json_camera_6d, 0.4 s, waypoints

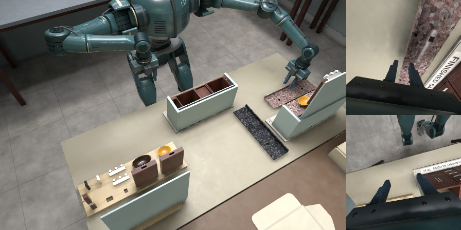R -119 -156 1139, 0 60 80, 89 -36 27, 71. L 624 -167 1359, -18 66 73, 49 70 -52, 29. Base. Camera 1039, 0 -59 -81
{"right": {"position": [-0.119, -0.156, 1.139], "rotation": [-0.448, -0.716, 0.536, 0.894, -0.361, 0.265], "gripper": 0.071}, "left": {"position": [0.624, -0.167, 1.359], "rotation": [0.855, -0.263, 0.446, 0.487, 0.703, -0.518], "gripper": 0.029}, "base": [0.000, 0.000, 0.000]}

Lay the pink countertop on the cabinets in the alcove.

{"right": {"position": [-0.120, -0.156, 1.139], "rotation": [-0.448, -0.713, 0.539, 0.894, -0.361, 0.266], "gripper": 0.071}, "left": {"position": [0.623, -0.158, 1.370], "rotation": [0.856, -0.262, 0.446, 0.486, 0.703, -0.519], "gripper": 0.029}, "base": [0.000, 0.000, 0.000]}
